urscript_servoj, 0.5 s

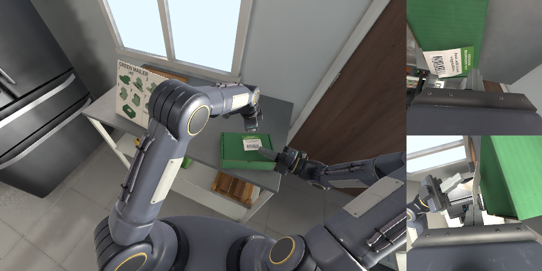R joints 35 42 1 115 -104 -70 113, 450 -177 127, 45 89 -9, -17 -1 -99, 0. L joints -43 56 -18 71 11 45 118, 548 -140 150, 20 -32 -93, 98 9 18, 0. Torso joints 577. Base. Head 8 52. Camera 47 9 704, 61 9 -79, 14 -99 0
servoj([0.6159, 0.7309, 0.0197, 2.0063, -1.8184, -1.2274, 1.9748]) # right
rq_move(255) # right
servoj([-0.7530, 0.9814, -0.3135, 1.2420, 0.1939, 0.7903, 2.0666]) # left
rq_move(255) # left
set_torso([0.577])
set_base([0.000, 0.000, 0.0000])
set_head([0.1411, 0.9060])

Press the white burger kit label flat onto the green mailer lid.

servoj([0.6294, 0.7895, 0.0150, 1.9919, -1.8078, -1.2233, 1.9247]) # right
servoj([-0.7418, 1.0226, -0.2986, 1.3094, 0.2087, 0.6810, 2.0482]) # left
set_head([0.1395, 0.9045])
